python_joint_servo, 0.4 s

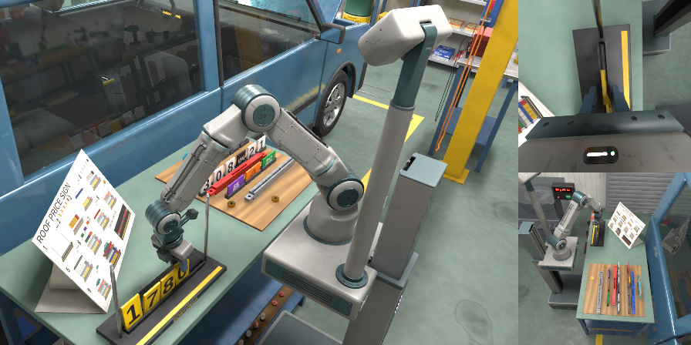R joints -47 41 11 103 -20 51 -19, 354 366 940, 0 -26 -97, -100 1 0, 28. Torso joints 599. Base. Camera -256 1067 1905, 40 -72 -56, -84 -53 9
arm.servo_j([-0.819, 0.714, 0.191, 1.796, -0.347, 0.892, -0.327])
arm.gripper.move(0.028)
torso.move(0.599)
base.move(0.000, 0.000, 0.000)

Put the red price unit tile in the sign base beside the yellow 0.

arm.servo_j([-0.759, 0.603, 0.205, 1.804, -0.327, 0.990, -0.402])
